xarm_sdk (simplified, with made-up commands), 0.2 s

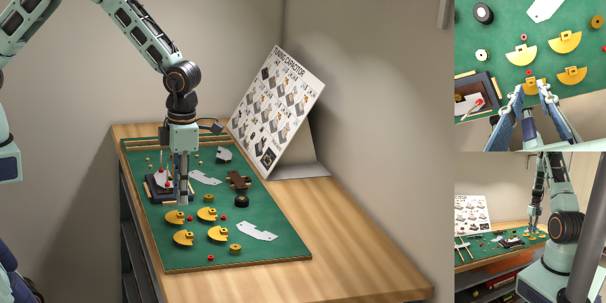R 413 -325 84, 0 0 -100, -22 -97 0, 28. Base. Camera -244 -1776 851, 44 81 -38, 89 -46 3
arm.set_servo_cartesian([412.9, -324.6, 83.7, -179.8, 0.1, -12.9])
arm.set_gripper_position(175)
base.move(0.0, 0.0, 0.0)

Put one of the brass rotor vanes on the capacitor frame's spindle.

arm.set_servo_cartesian([412.4, -326.2, 82.4, -180.1, -0.2, -12.9])
base.move(0.1, 0.0, 0.0)
